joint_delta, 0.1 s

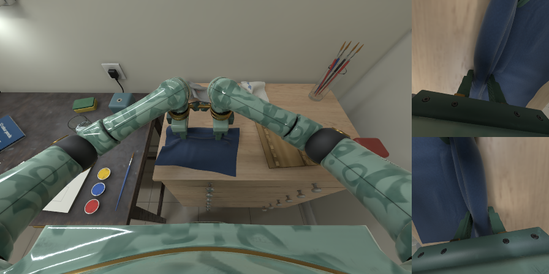R joints 59 14 -65 89 94 -124 17, 474 -48 838, 3 0 -100, 100 -1 3, 34. L joints 55 19 -60 93 92 -126 12, 479 85 836, 4 0 -100, -100 1 -4, 31. Torso joints 318. Base. Head 0 58. Camera 143 0 1339, 53 0 -85, 0 -100 0

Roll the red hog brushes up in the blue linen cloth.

R483522488576404525516497 L478521493576401531511498 B500500500
